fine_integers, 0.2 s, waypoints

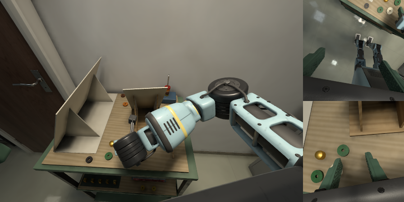R 421 9 76, 58 1 -82, 3 -100 0, 47. L 260 239 389, 0 0 -100, 0 -100 0, 110. Base. Head -12 43. Camera 138 -17 562, 72 -15 -68, -21 -98 0
42100,906,7632,-29880,-457,-9499,4703,25996,23950,38862,-31405,10,-12,11000,0,0,0,-2070,7466

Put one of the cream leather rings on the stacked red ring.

41621,4787,5856,-29967,-420,-8968,4703,26001,23982,38842,-31414,9,-6,11000,-3,8,-1,-2069,7468
